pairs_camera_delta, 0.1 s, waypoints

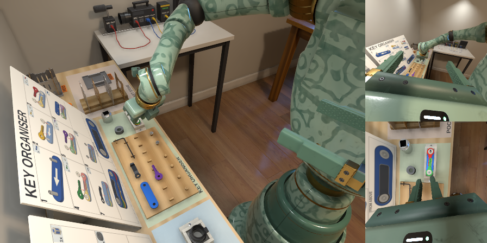R -141 -12 751, -35 41 84, 72 -46 52, 21. L 176 1 326, -67 -46 58, 74 -36 57, 110. Base. Camera 577, 1 -73 -69

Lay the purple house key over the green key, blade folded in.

R: position x=+7 y=+8 z=-12 rotation rx=-3.6 ry=+13.7 rz=+8.9 | L: position x=+0 y=+0 z=+0 | base forward=+0 left=+0 turn_left=+0.0
